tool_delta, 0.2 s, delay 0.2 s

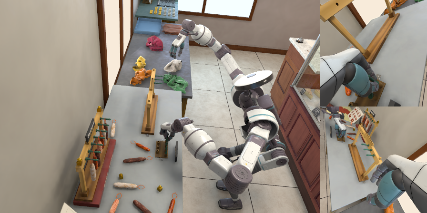R 215 987 1913, 0 100 0, -74 0 -68, 37, tips 22 29 153, 30 87 155, 6 86 154. L 149 1273 1250, 0 100 0, 73 0 -68, 0, tips 22 -45 153, 25 -69 155, 9 -54 91. Base. Camera 1332, 5 62 78, 100 -8 0

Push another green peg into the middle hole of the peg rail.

R500500500t500500500i500500500m500500500 L506490458504496500500t501489497i502512496m500501495
